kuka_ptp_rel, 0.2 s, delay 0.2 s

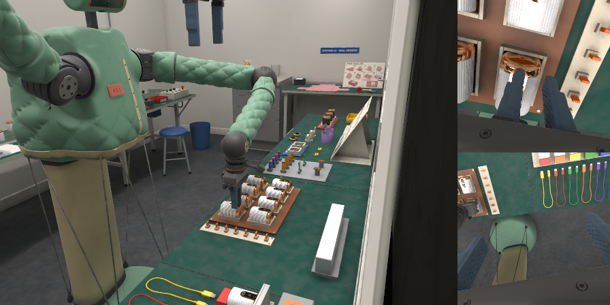R joints -19 132 31 105 129 -85 32, 675 -401 616, 0 0 -100, 0 -100 0, 110. L joints 83 21 -107 110 -104 74 -93, 616 -76 73, 0 0 -100, -8 -100 0, 22. Torso joints 737. Camera 958 -1064 624, -33 89 -33, 94 34 -3

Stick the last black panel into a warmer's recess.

R: PTP_REL {A1 -0.12, A2 0.05, A3 0.01, A4 -0.12, A5 0.02, A6 0.01, A7 -0.07}
L: PTP_REL {A1 -0.24, A2 -0.06, A3 -0.13, A4 -0.26, A5 -0.19, A6 -0.17, A7 -0.11}
